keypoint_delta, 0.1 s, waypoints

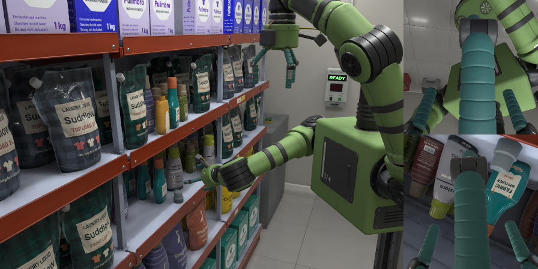R -29 597 1406, -60 42 68, -15 77 -62, 102. L 192 131 908, 0 100 0, -20 0 98, 102. Camera 710, 0 27 96, 100 0 0

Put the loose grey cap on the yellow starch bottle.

R506542520429448443487492497 L501500500
